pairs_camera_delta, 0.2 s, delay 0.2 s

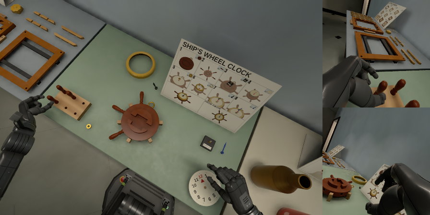R 169 225 558, -54 -32 78, -13 -89 -45, 29, tips 15 16 124, 15 77 126, 6 44 74, -10 40 66, -22 39 60. L -507 -31 719, 36 -49 79, 87 47 -11, 22, tips 15 -21 124, 16 -73 125, 6 -44 74, -10 -40 66, -22 -39 60. Base. Camera 788, 6 -32 -95

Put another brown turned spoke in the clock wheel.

R: position x=+0 y=+0 z=+0 grip=+1 thumb thumb_x=+0 thumb_y=-1 thumb_z=+0 index index_x=+0 index_y=+0 index_z=+0 middle middle_x=+0 middle_y=-1 middle_z=+0 ring ring_x=+0 ring_y=-1 ring_z=+0 little little_x=+0 little_y=+0 little_z=+0 | L: position x=+4 y=-5 z=+9 rotation rx=-0.1 ry=-0.1 rz=+0.5 grip=+1 thumb thumb_x=+0 thumb_y=+0 thumb_z=+0 index index_x=+0 index_y=+0 index_z=+0 middle middle_x=+0 middle_y=+0 middle_z=-1 ring ring_x=+0 ring_y=+0 ring_z=+0 little little_x=+0 little_y=+0 little_z=+0 | base forward=+0 left=+0 turn_left=+0.0
